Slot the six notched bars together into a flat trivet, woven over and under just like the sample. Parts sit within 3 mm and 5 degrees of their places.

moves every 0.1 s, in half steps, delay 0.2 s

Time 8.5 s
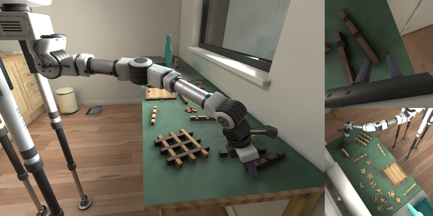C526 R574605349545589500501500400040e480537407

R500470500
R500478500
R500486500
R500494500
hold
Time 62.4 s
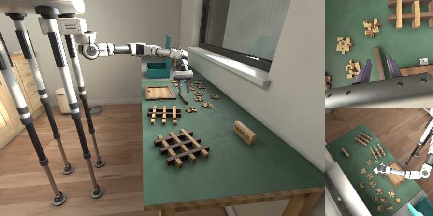C526 R534594492508589455402500482039e458539572

R501508503
hold
hold
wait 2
R498508499
R496516500500498500500
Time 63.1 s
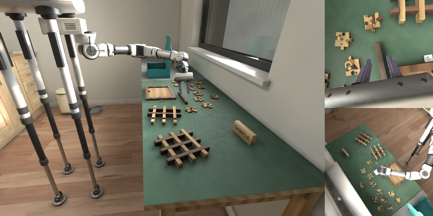C526 R535596492508589455402500481039e457540572

R496526500499498502500
R496532500
R498532499
R500528500
R500522500
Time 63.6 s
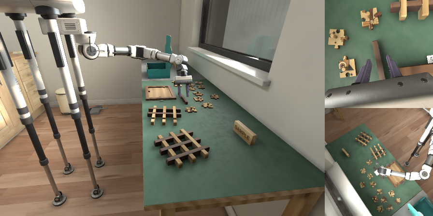C526 R534603492508589455402499480039e457543573

R500514500
hold
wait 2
R500500500500500500461
hold
hold
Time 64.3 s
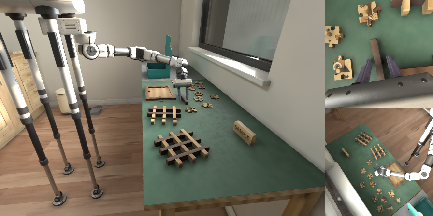C526 R534606492508589455402499481039e457545572

hold
hold
hold
R500494500
R500484500
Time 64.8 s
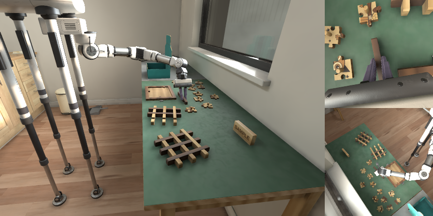C526 R534606492508589455402499481014e457545572

R500468500
R500450500
R500442500
R500444500
R500454500
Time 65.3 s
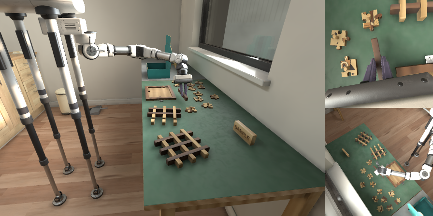C526 R534596492508589455402499481014e457540573

R500468500
R500484500
R500494500
hold
hold
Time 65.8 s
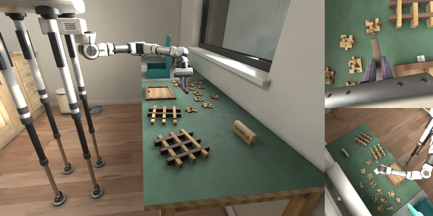C526 R534588492508589455402499481014e457536573

R499498493500496500500
R495498485500492500500
R488498465500480500500
R480498442498468499500
R473498422499456497500
R468498407501446498500e520460467
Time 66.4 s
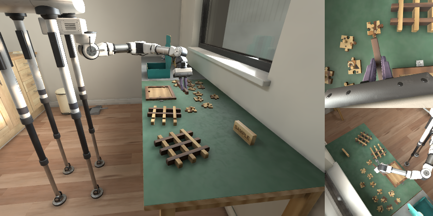C526 R532588487513589456405499469014e457533573

R465500400500442500500
R465500400498442499500
R465498400498440499500
R465498400500440500500
R465502400500440500500
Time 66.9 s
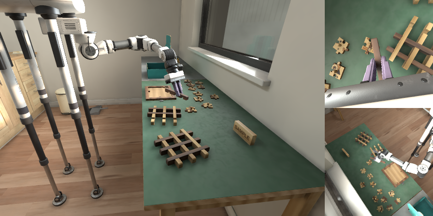C526 R523588461534589469432500427014e465522557

R467506400498440499500
R467516405498444499500
R468528414500448500500
R475534434500460500500
R485536457500474500500
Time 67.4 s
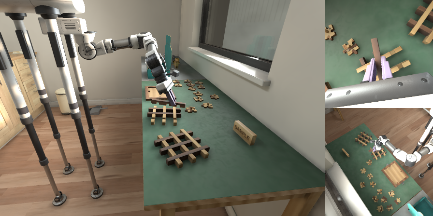C526 R512592433545589493485500401014e472521524

R493530480500488500500
R497522492
hold
R500502500
hold
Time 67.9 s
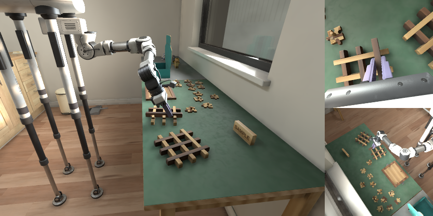C526 R510599427546589499496501400014e472526514

R500500500
hold
R501502503497498501500
R500506504
R500510504497498501500
R501512503499498502500
R499512502
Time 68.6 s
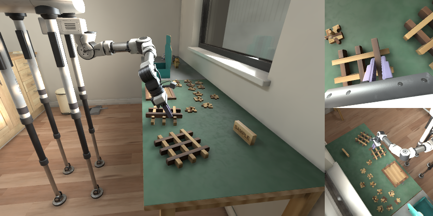C526 R510600427545589498497500400014e472526515

R499512502
R500508500
hold
hold
hold
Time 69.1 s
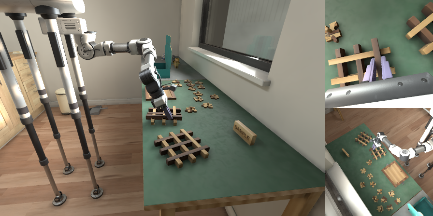C526 R511602427545589499498499400014e472528515

hold
R500502500
R500506500
R500508500
R500510500
R500512500
R500512500
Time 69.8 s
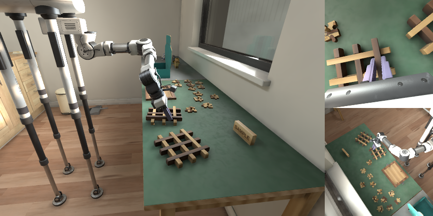C526 R510604427545589499498499400014e472529515

R500510500
hold
R500502500
hold
hold
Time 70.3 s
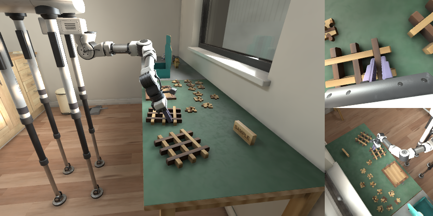C526 R510606427545589499498499400014e472530515

R500500500500500500521
hold
hold
hold
hold
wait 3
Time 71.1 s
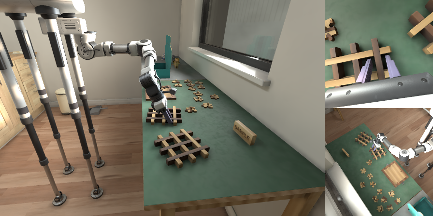C526 R510606427545589499498499400035e472530515

R500488500
R500476500
R497458501
R497444503
R489432506
R481426514500500500535
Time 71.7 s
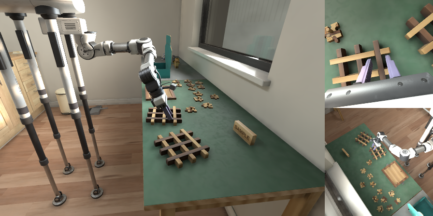C526 R510596428545589498498499400035e472525516

R470426522
R458428529
R458438529
R464450524
R476468516
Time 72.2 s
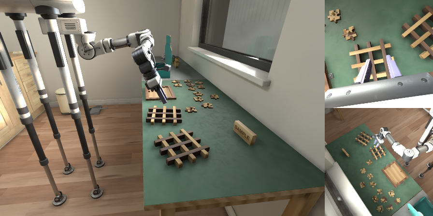C526 R501578434545589498498499400053e470514524

R488484508
hold
hold
hold
hold
